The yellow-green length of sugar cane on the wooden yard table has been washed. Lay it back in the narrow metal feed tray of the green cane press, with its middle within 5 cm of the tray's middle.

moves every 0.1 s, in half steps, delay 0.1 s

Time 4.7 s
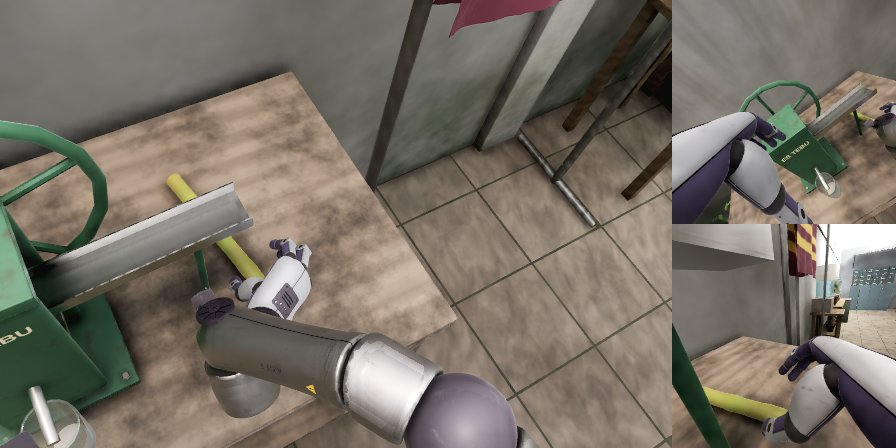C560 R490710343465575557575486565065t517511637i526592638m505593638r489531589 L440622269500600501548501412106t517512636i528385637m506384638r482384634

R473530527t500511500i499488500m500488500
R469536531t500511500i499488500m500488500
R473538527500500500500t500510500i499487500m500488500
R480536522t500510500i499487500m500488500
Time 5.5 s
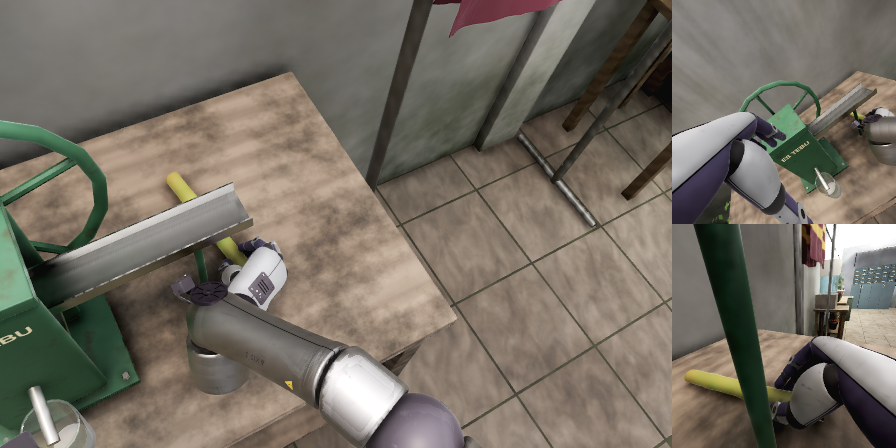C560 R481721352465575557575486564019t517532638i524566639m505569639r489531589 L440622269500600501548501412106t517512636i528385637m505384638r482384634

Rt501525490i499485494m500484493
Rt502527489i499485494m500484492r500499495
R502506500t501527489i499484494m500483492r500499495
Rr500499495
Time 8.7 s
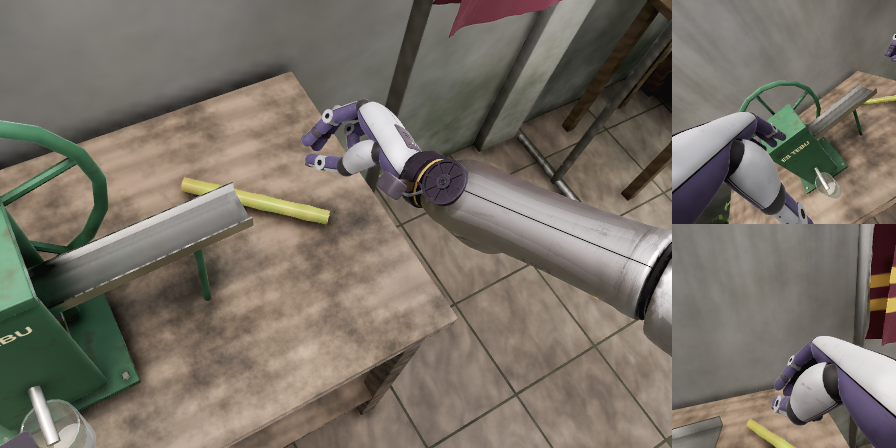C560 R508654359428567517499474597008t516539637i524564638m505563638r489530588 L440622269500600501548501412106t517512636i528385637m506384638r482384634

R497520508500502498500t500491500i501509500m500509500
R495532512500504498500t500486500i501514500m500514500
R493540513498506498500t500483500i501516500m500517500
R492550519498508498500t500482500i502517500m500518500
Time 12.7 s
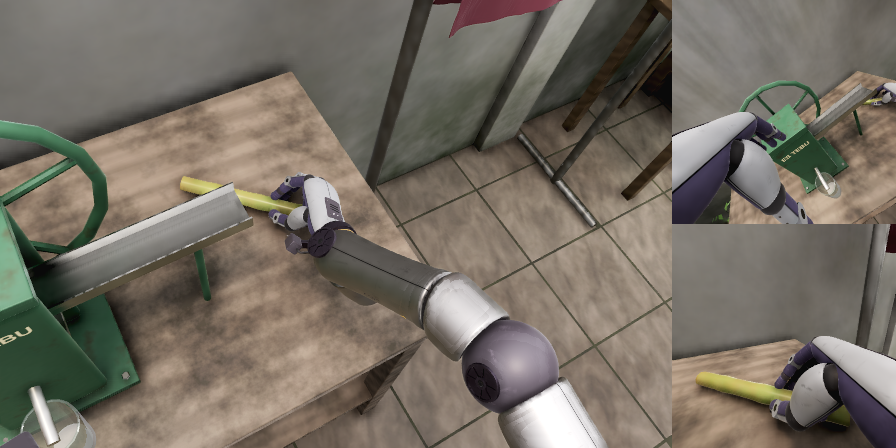C560 R497721379439573532519474595016t517534636i524565637m506569638r489528581 L440622269500600501548501412106t517512636i528385637m506384638r482384634

Rr500499495
R500502498r500499495
R500492496
R500476496r500500497
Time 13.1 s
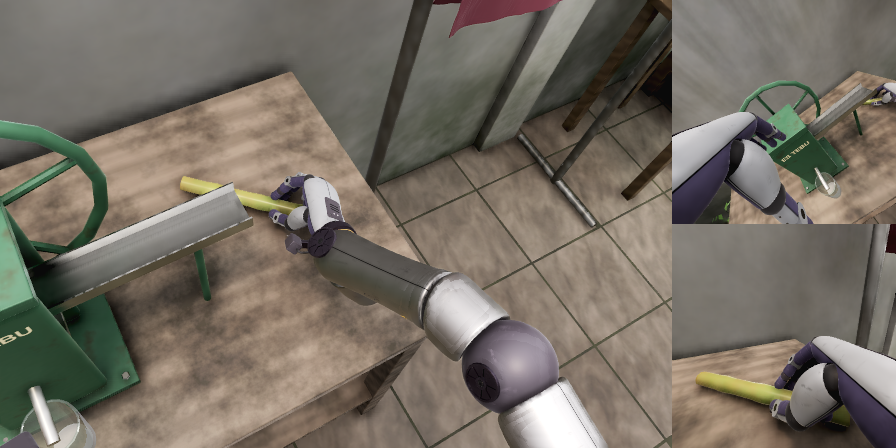C560 R497721379439573532519474595016t517534636i524565637m505569638r489527574 L440622269500600501548501412106t517512636i528385637m506384638r482384634

R502456496
R503448494r500501498
R503452494
R502466496
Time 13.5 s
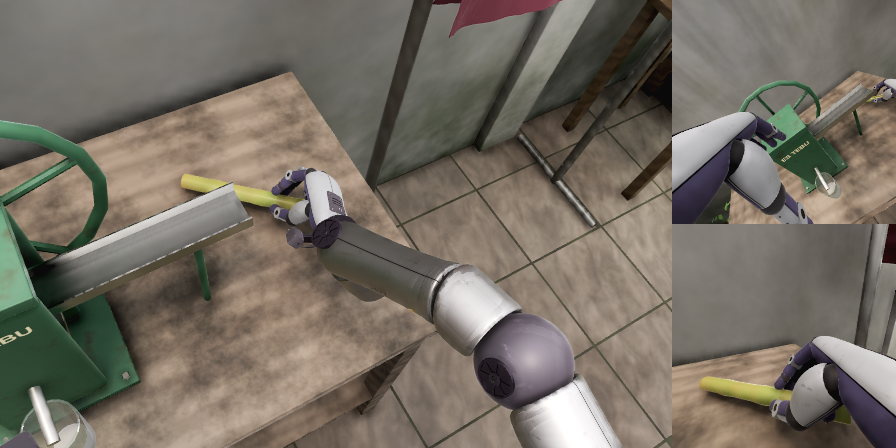C560 R497714378439573532519474595016t517534636i524564637m505569638r489527571 L440622269500600501548501412106t517512636i528385637m506384638r482384634

R502482500
R500494500
hold
hold
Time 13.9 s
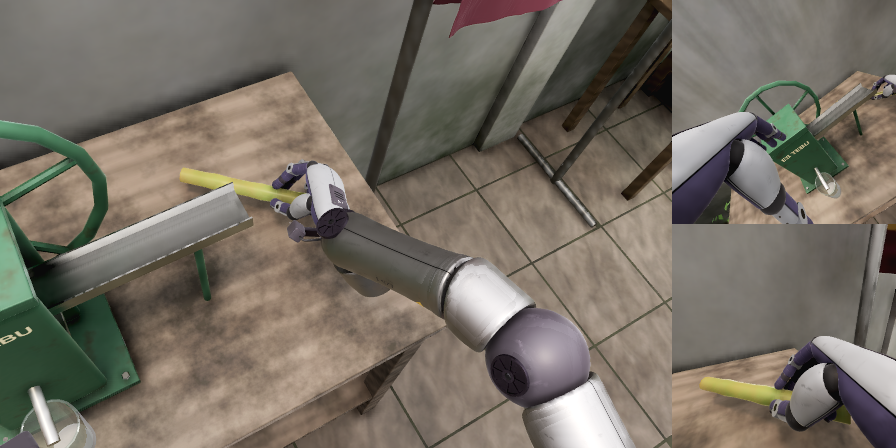C560 R497709377440573532519474595016t517534636i524564637m506569638r489528570 L440622269500600501548501412106t517512636i528385637m506384638r482384634

R500486500500498502500
R502470500500496502500
R504450498500492502500
R506436497500486504500
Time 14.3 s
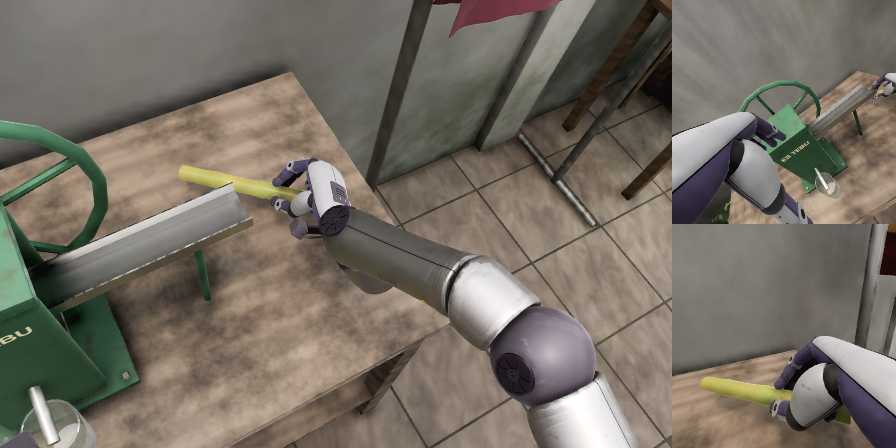C560 R497707377439573531518475595016t517534636i524564637m505569638r489528570 L440622269500600501548501412106t517512636i528385637m506384638r482384634

R506420497499482506500
R509406495499482506500
R509394491499480506500t501528489i499488496
R509396489499478506500
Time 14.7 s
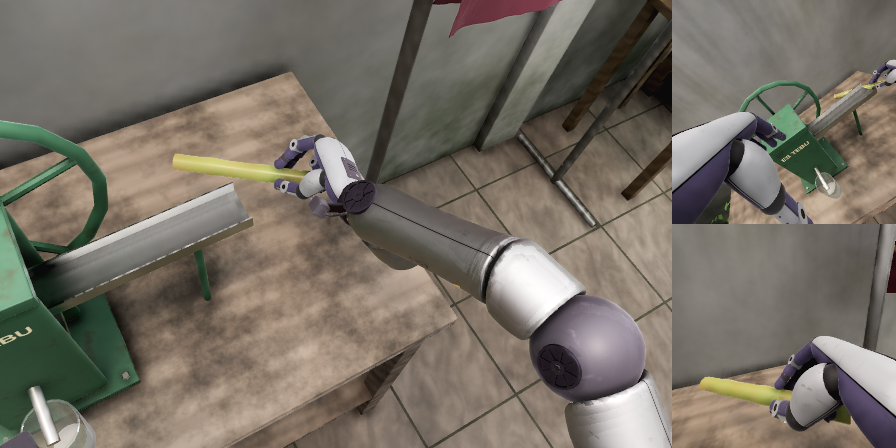C560 R498690376433570523508475597016t517534636i524564637m506569638r489528570 L440622269501600501548501412106t517512636i528385637m505384638r482384634

R510396485499478506500
R508394481499478508500
R505398472499476506500
R500404464500472504500
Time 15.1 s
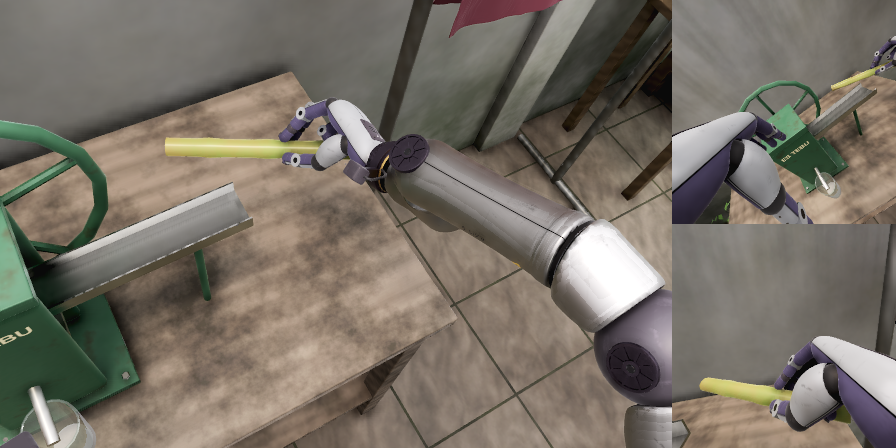C560 R500667371427568512493475597016t517534636i524564637m505569638r489528571 L440622269501600501548501412106t517512636i528385637m506384638r482384634

R487412446498470502500
R474430435496468498500
R455456427496468496500
R439486429495472493500
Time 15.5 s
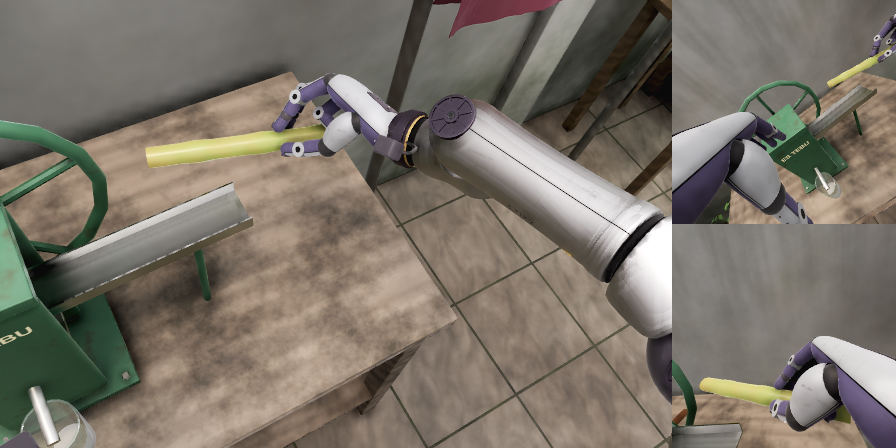C560 R498649360426567495472477593016t517534636i524564638m506569638r489528570 L440622269500600501548501412106t517512636i528385637m506384638r482384634

R424504432497476492500
R423514442499482492500t500528489
R432520455499486494500
R443518466498490498500
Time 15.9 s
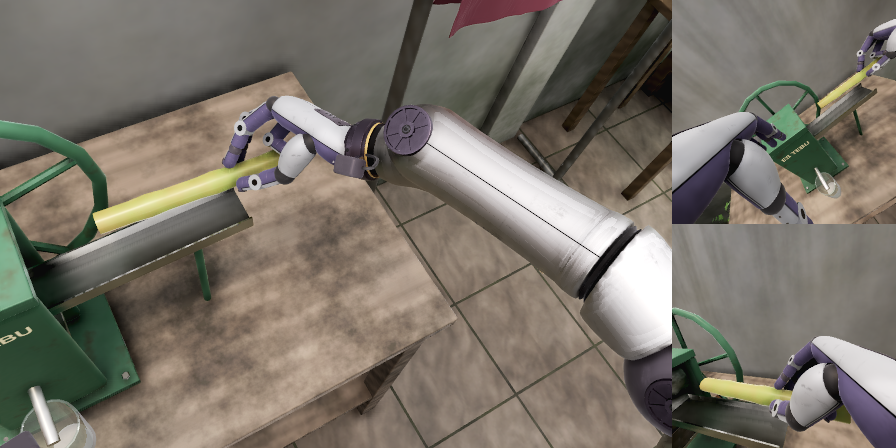C560 R483649345433572481455481587016t517534636i524564638m506569638r489528571 L440622269500600501548501412106t517512636i528385637m505384638r482384634

R458514476498494498500
R474510483498496498500
R487504493500498500500
hold
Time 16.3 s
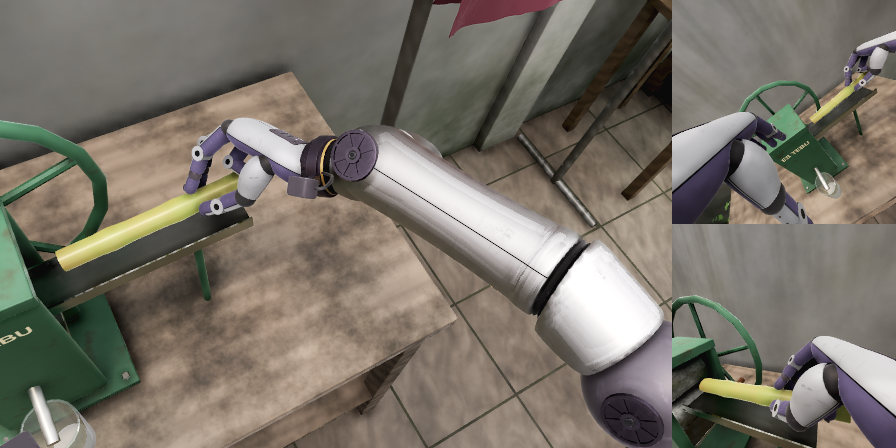C560 R474652339436573476449483585016t517534636i524564637m506569638r489528571 L440622269500600501548501412106t517512636i528385637m506384638r482384634

hold
hold
R494510495
R487522491500500502500
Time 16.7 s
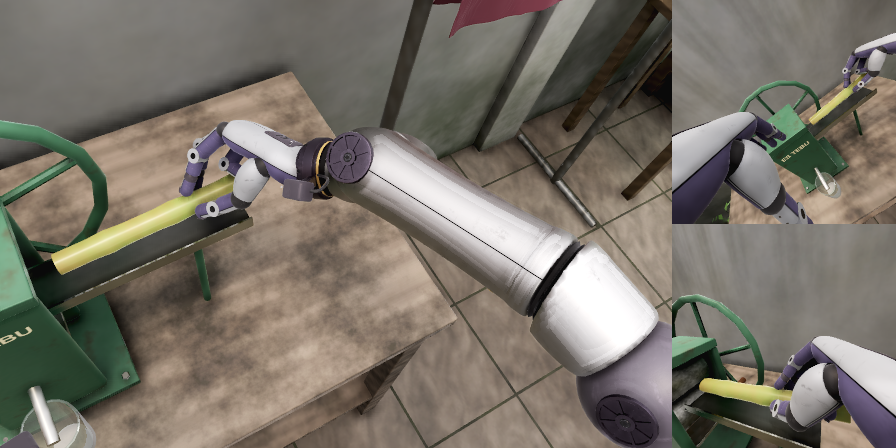C560 R473652338436573476449483584016t517534636i524564637m505569638r489528571 L440622269500600501548501412106t517512636i528385637m505384638r482384634

R483530488
R485530490500502502500
R489528493
R492524495
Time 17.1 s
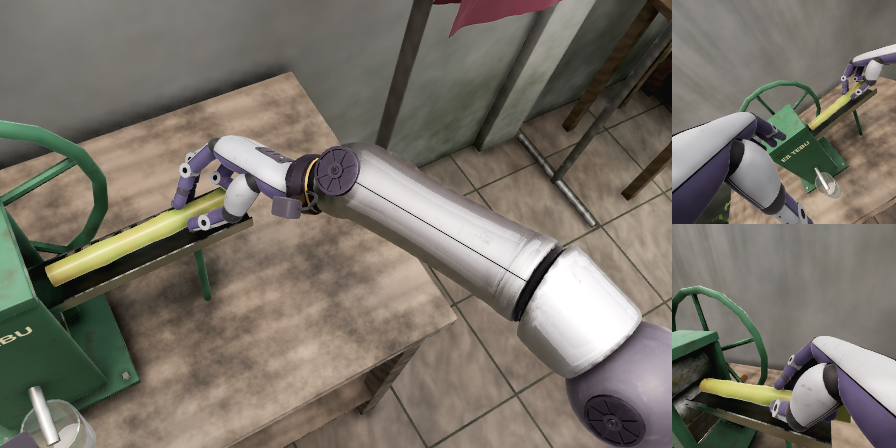C560 R470658336435572477450482585016t517534636i524564637m505569638r489528571 L440622269500600501548501412106t517512636i528385637m505384638r482384634

R496518498
R498512500
R500506500t500528489i499489495m500481490
hold
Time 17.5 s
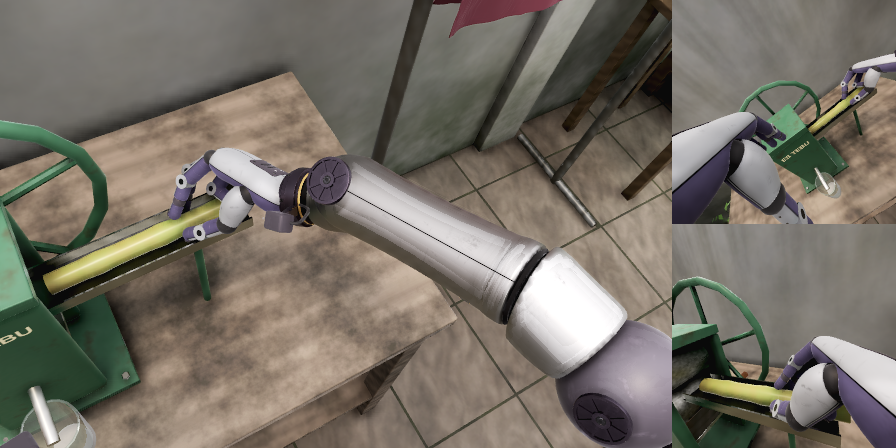C560 R469662336435572477450482585016t517534636i524564637m506569638r489528571 L440622269500600501548501412106t517512636i528385637m505384638r482384634

hold
hold
R500502500t499515496i500495498m500490496
Rt500501500i500500501m500500501
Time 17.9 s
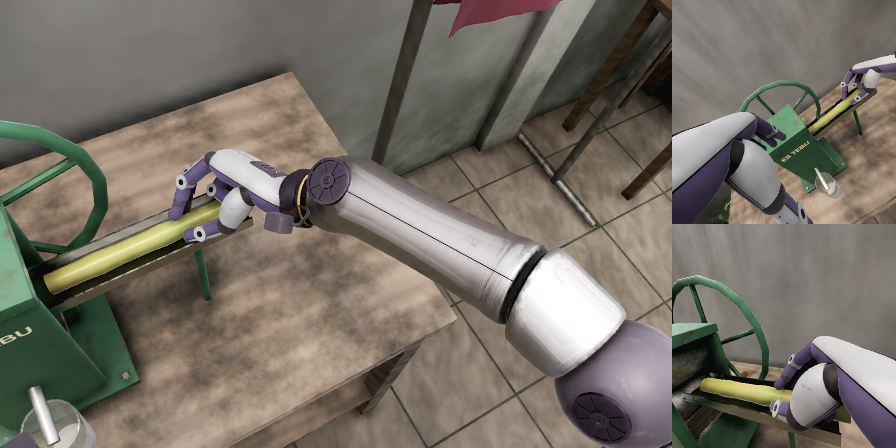C560 R469662336435572477450482585016t516534636i524564637m506569638r489528571 L440622269500600501548501412106t517512636i528385637m505384638r482384634

R500498502t500499500i500501500m500501500
R502490502t500499500i500502500m500502500
R504480502t500499499i500502499m500503499
R506466503t500498500i500503500m500503500
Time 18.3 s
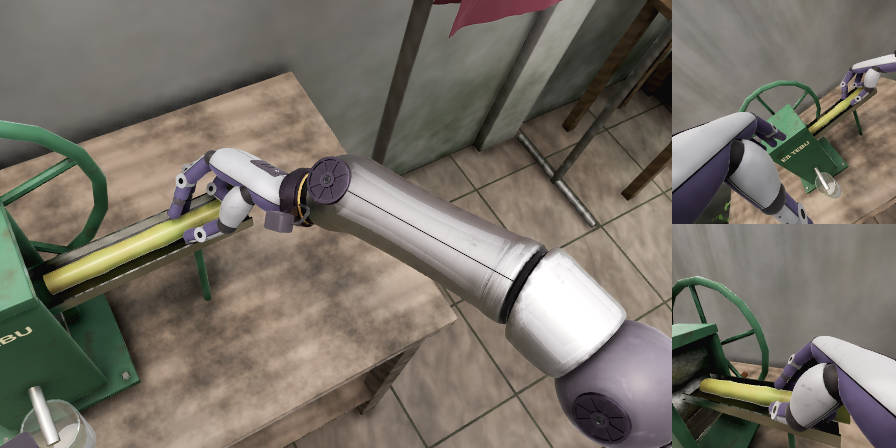C560 R469662336435572477450482585020t517531637i524565637m506570639r489528571 L440622269500600501548501412106t517512636i528385637m505384638r482384634

R510458501t500493500i501510501m500508500r500500507
R519452496t500488500i501516501m500512500r500501510
R532450485t500484500i502519500m500516499r500501512
R545452476t500483500i502519500m500517499r500502510
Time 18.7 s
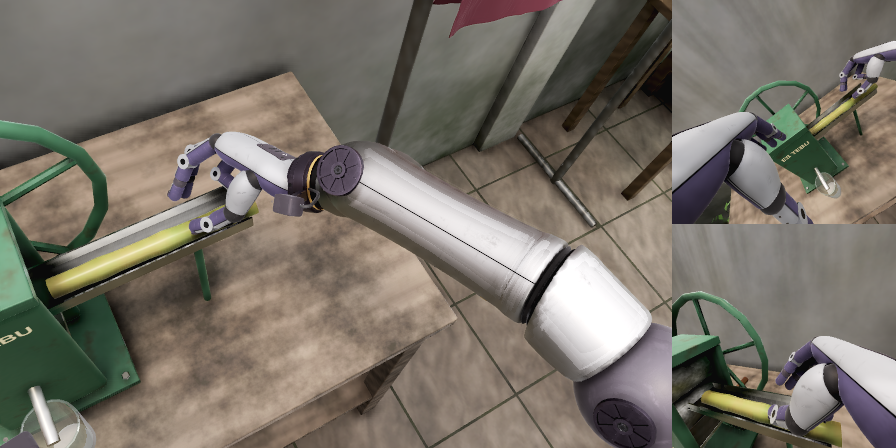C560 R471653336435572477450482585035t517525637i525575638m505578638r489528576 L440622269500600501548501412106t517512636i528385637m506384638r482384634

R553456469r500502507
R556460467500500502500m500506500r500502505
R551462471t500498500
R543470476i500501500
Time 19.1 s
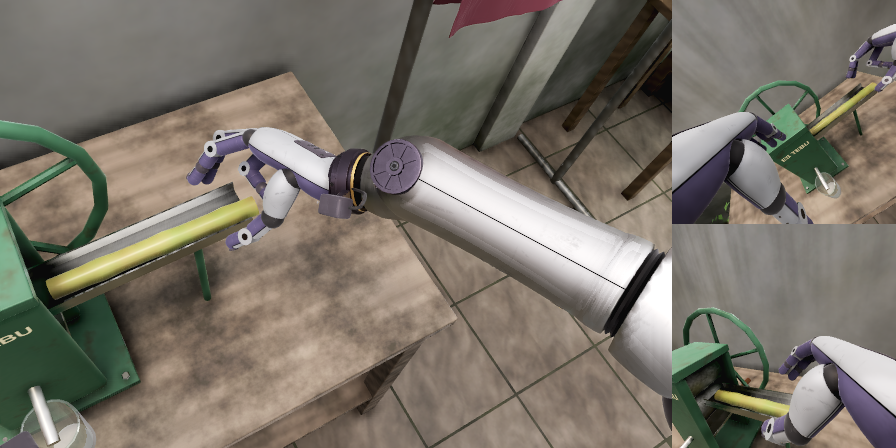C560 R482643330434572477451481585069t517509637i526594638m506595637r489530587 L440622269501600501548501412106t517512636i528385637m505384638r482384634

R530478483
R521486488
R511494495
hold
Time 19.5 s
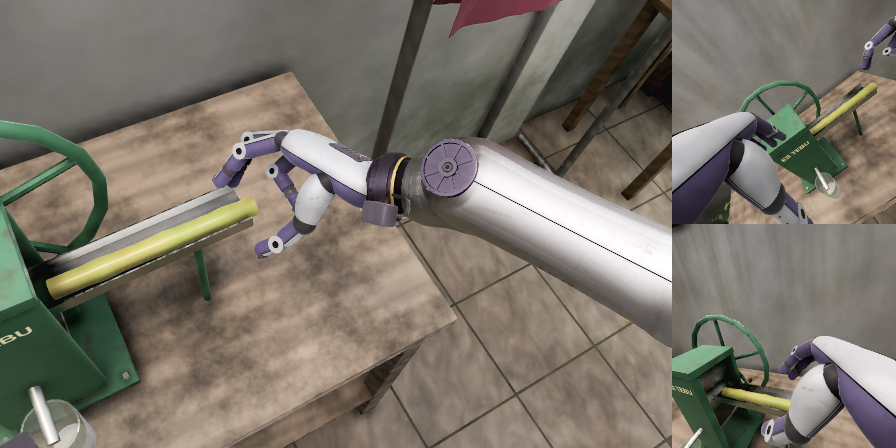C560 R489638326434571477451481585070t516508637i526594638m505595638r489531588 L440622269501600501548501412106t517512636i528385637m505384638r482384634

hold
hold
hold
R500500500502500500500
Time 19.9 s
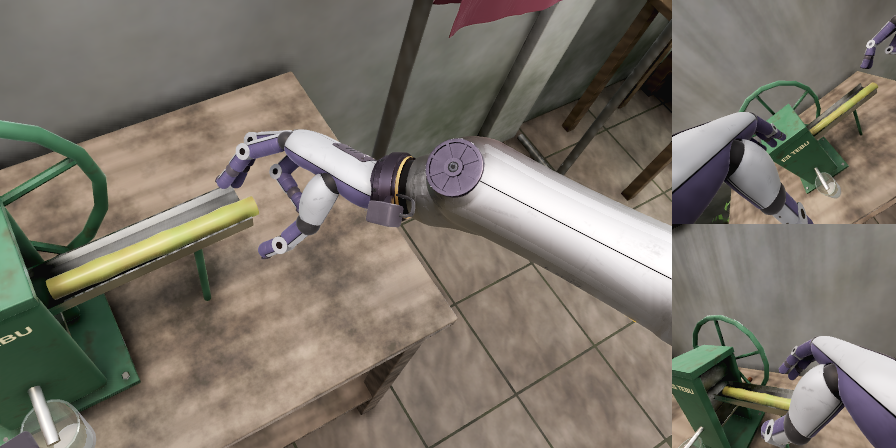C560 R490638326434571477451482585070t516508637i526594638m506595638r489531588 L440622269500600501548501412106t517512636i528385637m505384638r482384634

hold
hold
hold
hold
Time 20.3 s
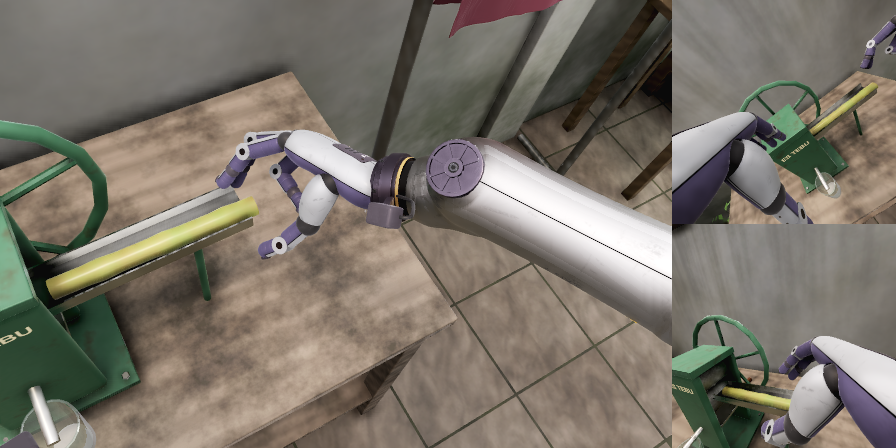C560 R490638326434572478451481585070t516508637i526594638m506595638r489531588 L440622269500600501548501412106t517512636i528385637m505384638r482384634

hold
hold
hold
hold
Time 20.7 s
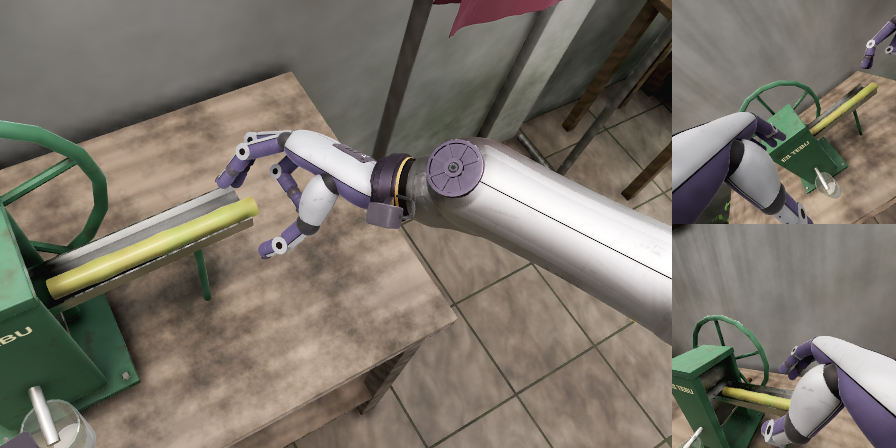C560 R490638326434572478451481585070t516508637i526594638m505595638r489531588 L440622269500600501548501412106t517512636i528385637m506384638r482384634

hold
hold
hold
hold
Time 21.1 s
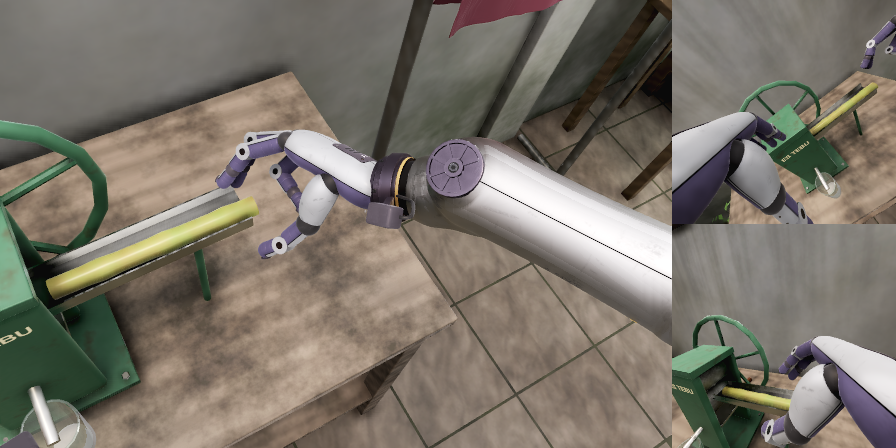C560 R490638326434572478451481585070t516508637i526594638m505595638r489531588 L440622269500600501548501412106t517512636i528385637m505384638r482384634

done
